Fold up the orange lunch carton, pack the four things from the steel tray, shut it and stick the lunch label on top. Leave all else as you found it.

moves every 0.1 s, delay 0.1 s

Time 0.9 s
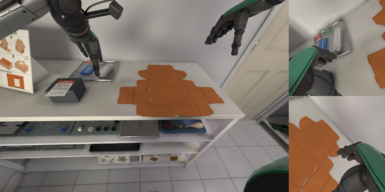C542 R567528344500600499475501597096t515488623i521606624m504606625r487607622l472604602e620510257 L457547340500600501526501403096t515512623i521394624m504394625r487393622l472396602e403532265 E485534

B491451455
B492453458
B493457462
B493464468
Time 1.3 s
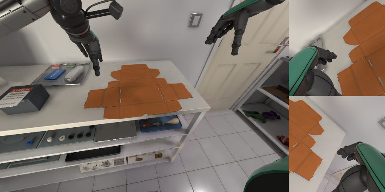C542 R567528344500600499475501597096t515488623i521606624m504606625r487607622l472604602e616510258 L456547340499600501526501403096t515512623i521394624m504394625r488393622l472396602e399532264 E485534

B495472475
R496498498 B497482484
L496500499 B499492492
hold
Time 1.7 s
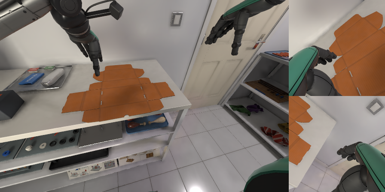C542 R567528344499600499475501597096t515488623i521606624m504606625r487607622l472604602e618510257 L456547341499600501526501403096t515512623i521394624m504394625r487393622l472396602e402532266 E485534

hold
hold
hold
hold
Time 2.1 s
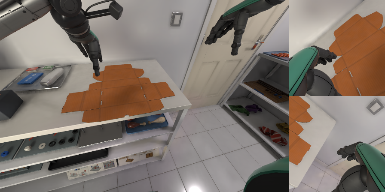C542 R567528344500600499475501597096t515488623i521606624m504606625r487607622l472604602e619510257 L456547340500600501526501403096t515512623i521394624m504394625r487393622l472396602e403532266 E485534

hold
hold
hold
R502500500
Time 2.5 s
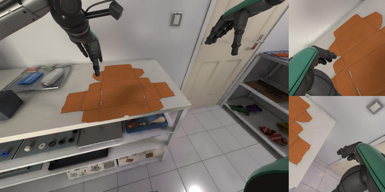C542 R567528344500600499475501597096t515488623i521606624m504606625r487607622l472604602e620510257 L457547340500600501526501403096t515512623i521394624m504394625r487393622l472396602e403532266 E485534

R508501503501499501500
R515504506501498502500
R522507510502497503500e507519499
R527512513503495504500e508526500
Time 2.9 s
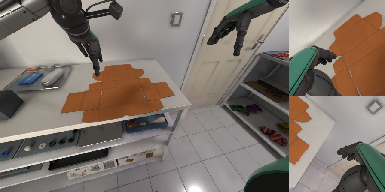C542 R572530347497600501472499596096t515488623i521606624m504606625r487607622l472604602e621516257 L457547340500600501526501403096t515512623i521394624m504394625r487393622l472396602e403532266 E485534

R528518516504493505500e507533504
R527526520504491505500e505540508
R522533524505488504500
R513540527505486503500e496546519
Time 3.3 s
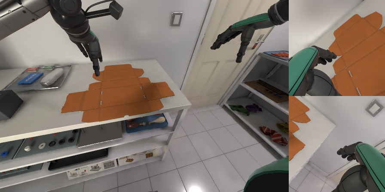C542 R583540356489599506460490591096t515488623i521606624m504606625r487607622l472604602e623532260 L457547340500600501526501403096t515512623i521394624m504394625r487393622l472396602e403532266 E485534

R499545531506483502500e490544523
R483546534508480501500e483543529
R466546535509477499500e475541535
R451543536511476497500e469534538
